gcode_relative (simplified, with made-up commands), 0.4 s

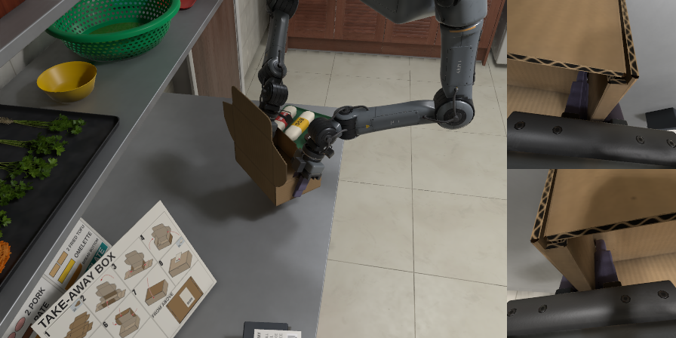R 421 -112 113, 44 6 -89, -12 99 1, 14. L 385 136 117, 44 6 -90, -11 99 1, 14. Base. Camera 863 1068 1155, -26 -70 -67, -92 39 -5

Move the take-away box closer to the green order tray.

T1 G91 G1 X-34.7 Y-47.6 Z-49.8 A0.1 B0.1 C0.9 S12.9
T2 G91 G1 X-38.0 Y-47.6 Z-49.6 A-0.2 B0.0 C0.4 S12.4
